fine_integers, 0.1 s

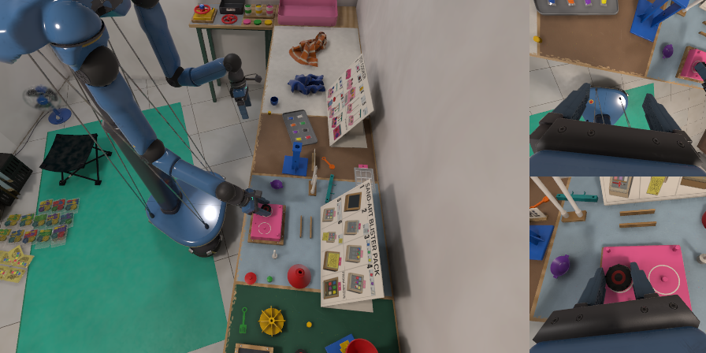R 554 -302 75, 67 10 -73, 15 -99 0, 45. L 437 110 242, 21 -20 -96, 0 -98 20, 94. Base. Camera 621 -864 1191, -6 54 -84, 100 8 -3
55389,-30246,7502,-28682,-2138,-11228,4476,43683,11016,24233,29236,301,3041,9400,0,0,0

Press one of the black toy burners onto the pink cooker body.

55467,-30264,6891,-28679,-2135,-11250,3506,43695,11008,24228,29248,299,3052,9400,0,0,0
